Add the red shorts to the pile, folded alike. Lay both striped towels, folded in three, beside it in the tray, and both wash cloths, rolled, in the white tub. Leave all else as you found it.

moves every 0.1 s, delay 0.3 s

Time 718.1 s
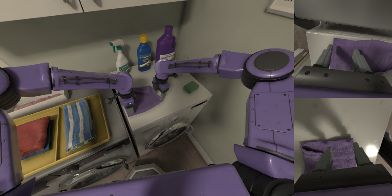C552 R518630357500600500557500418055e579543310 L474630333500600500462500593055e412538288 E492552

R498516498500501500500e498509504 L499516498
R497516498e498509504 L499516498500498500500
R498514498e498509504 L499515498
R498511499500501500500 L499512499
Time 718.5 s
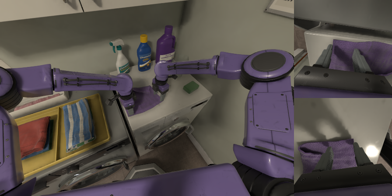C552 R517634357500600500557500418055e579545310 L473634333500600500461500592055e413540289 E492552

L499507499501499500500
hold
R500502500
R500502500500500500494 L499502500499500500494
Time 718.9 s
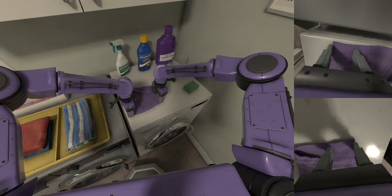C552 R517637357500600500556500417055e578547311 L473637332500600500459500591054e413541290 E492552

hold
L500502500
hold
hold
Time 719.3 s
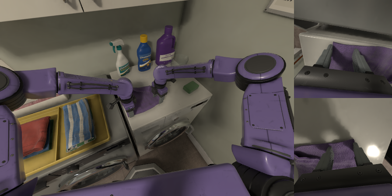C552 R517638357500600500556500417049e578547312 L473638332500600500459500591049e413541290 E492552

R500502500499500500494 L500502500500500500494
hold
hold
hold
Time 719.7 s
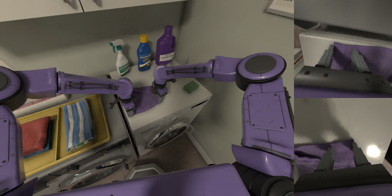C552 R517638357500600500556501417043e578547312 L473637332500600500459500591043e413541290 E492552

R500502500500500499494 L500502500499500500494
hold
hold
L500502500500500500500
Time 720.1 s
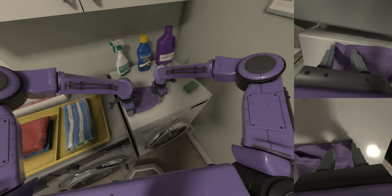C552 R517638357500600500556500417037e578547312 L473638332500600500459500591037e413541290 E492552

R500502500500500500493 L500502500500500500493
hold
hold
hold
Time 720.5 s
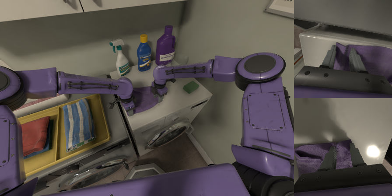C552 R517638357500600500556500417031e578547312 L473637332500600500459500591030e413541290 E492552

R500502500499499500494 L500502500500500500495
hold
R500502500499500500494 L500502500500500500493
hold
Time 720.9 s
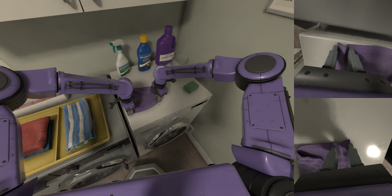C552 R517638357500600501556500417025e578547312 L473637332500600500459500591026e413541290 E492552

R501501500
R501501500500500500500
R501501500500500500493 L500501500499500500493
hold
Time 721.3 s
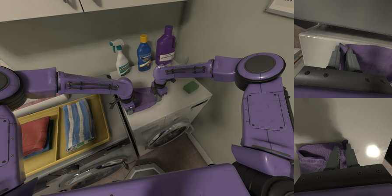C552 R517638357500600500556500417020e578547312 L473637332500600501459499591019e413541290 E492552

hold
L500502499
R500501501500500500495 L500502499500500500495
hold
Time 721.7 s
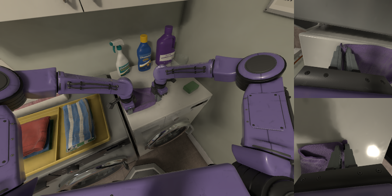C552 R517637357500600500556500417013e578547312 L473637332500600500459500591013e413541290 E492552

hold
hold
hold
hold
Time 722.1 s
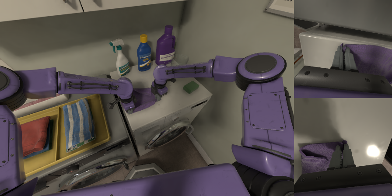C552 R517637357500600500556500417009e578547312 L473637332500600501458499591008e413541290 E492552

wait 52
R501498500 L500498500
R502493500 L500493499
R504486499500501499500 L501486498
R505479497 L503479497500500500495e497492495
R506474495500502500500 L504474496500499500500
R507471494500502500500 L504471495
R508470493500502500500 L505470494
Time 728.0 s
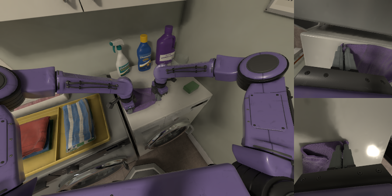C552 R517635356500600500556500417008e579544310 L473635332500600500459500591007e413539288 E492552

R509468492500502500500 L506468493
R510465490500503500500e515485486 L508465491
R512461488500504500500e516484484 L510461490
R513458486500504500500e517483481 L512458487
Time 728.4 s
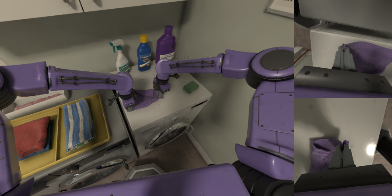C552 R520624354500600500554500416008e583539306 L475624330500600500458500591005e413534286 E492552

R515456484499504500500e517481479 L513457486
R516456482499504499500e518482477 L514457483
R516458480499504499500 L514459482
R516462479 L514463480
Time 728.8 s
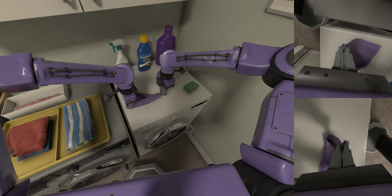C552 R524611350499600501550501413008e588533300 L479611326500600501458499591005e413527281 E492552

R516467477500503500500 L514467479e504485488
R516471476 L514471477
R517474474500502499500 L515474476
R517476473499502499500 L515476474
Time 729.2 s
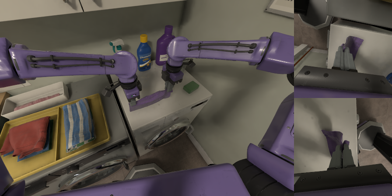C552 R528599344500600500547500412008e595528293 L483599321500600501458499591005e415521276 E492552

R518478471 L516478472
R518480469499502500500e523501474 L517480470
R519483468e526508477 L517483469
R517487471e525514483 L515487472
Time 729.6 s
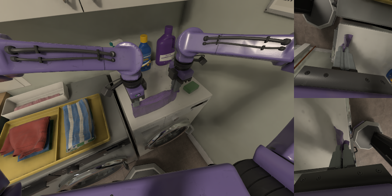C552 R534590334500600500545500410008e601526284 L489590312500600501458499591005e417517272 E492552

R514490476500501499500e521516489 L512491477
R509495485e513513495 L508495486
hold
R501500498
